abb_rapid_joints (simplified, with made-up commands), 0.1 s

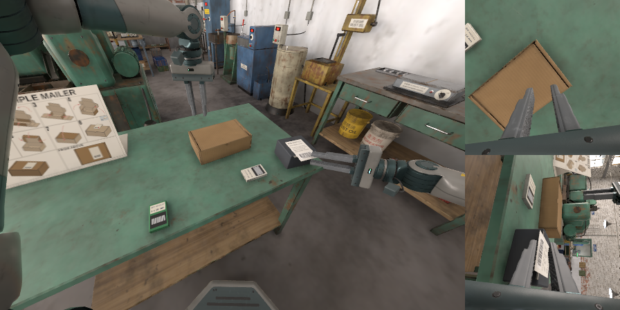R joints 60 86 -77 120 -14 23 -171, 541 -291 88, 50 83 -25, 30 10 95, 22. L joints 125 19 -124 77 127 -80 42, 679 135 196, 0 1 -100, 4 100 1, 30. Torso joints 552. Base. Head 1 43. Camera 137 -1 482, 73 1 -69, 2 -100 0
T_ROB_R: MoveAbsJ [59.6,86.3,-77.3,120.4,-14.0,23.0,-171.0], v10, fine, tool0;
T_ROB_R: g_MoveTo 21.8;
T_ROB_L: MoveAbsJ [125.5,18.7,-123.9,76.9,127.3,-80.5,42.5], v10, fine, tool0;
T_ROB_L: g_MoveTo 30.1;
Set_torso [552.0];
Set_base [0.0,0.0,0.0];
Set_head [0.9,43.2];

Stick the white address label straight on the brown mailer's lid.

T_ROB_R: MoveAbsJ [54.1,83.4,-71.5,118.0,-15.3,23.0,-170.5], v300, fine, tool0;
T_ROB_R: g_MoveTo 21.2;
T_ROB_L: MoveAbsJ [125.4,18.7,-123.9,76.8,127.3,-80.5,42.5], v10, fine, tool0;
Set_base [-0.1,0.0,0.0];
